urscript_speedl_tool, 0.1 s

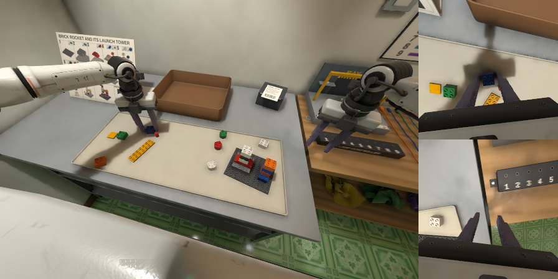R 396 432 317, 0 100 0, 85 0 -52, 48. L -260 474 439, 0 100 0, 100 0 10, 48. Base. Head 14 52. Camera 499, 0 78 62, 100 0 0

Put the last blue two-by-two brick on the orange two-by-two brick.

speedl(in_tool([0.000, 0.000, 0.000, 0.00, 0.00, 0.00]), a=5) # right
rq_move(158) # right
speedl(in_tool([0.000, 0.000, 0.000, 0.00, 0.00, 0.00]), a=5) # left
rq_move(238) # left
set_base([0.000, 0.000, 0.00])
set_head([0.00, 0.00])
